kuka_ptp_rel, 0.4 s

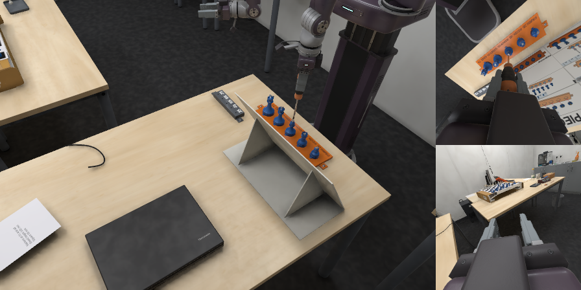R joints 36 56 60 79 1 -100 0, 417 -456 254, 79 -60 -9, -61 -80 0, 50. L joints -7 30 36 102 0 12 141, 386 149 247, -1 0 -100, 72 69 0, 30. Torso joints 875. Base. Camera 1100 761 942, -36 -56 -75, -85 53 0

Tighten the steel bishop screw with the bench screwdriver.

R: PTP_REL {A1 -0.08, A2 0.01, A3 -0.03, A4 -0.02, A5 0.08, A6 0.05, A7 0.00}
L: PTP_REL {A1 0.02, A2 1.77, A3 0.33, A4 -1.19, A5 -0.77, A6 -0.83, A7 -11.70}
L: GRIP(28.0)
